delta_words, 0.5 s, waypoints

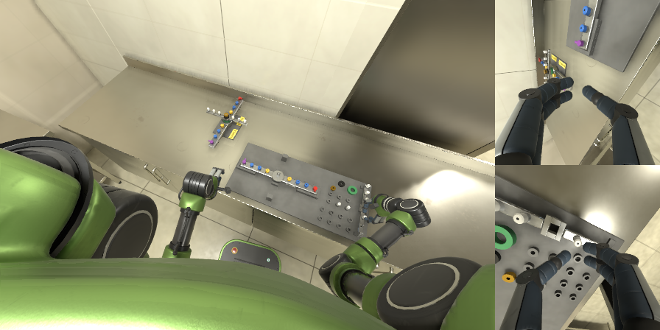R 556 851 197, 1 100 -10, 14 -10 -99, 18, tips 0 -19 146, 12 16 146, -12 17 147. L -125 729 340, 19 64 74, -16 77 -62, 13, tips 0 16 145, 12 -14 146, -12 -14 146. Base. Camera 941, 0 88 48, 100 0 0

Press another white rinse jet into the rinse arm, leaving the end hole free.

R left 76 down 18 away 61 tipaway 1 cw 3 open 1t500500500i500500500m500500500 L left 1 open 1t500499500i500500500m500500500 B500500500
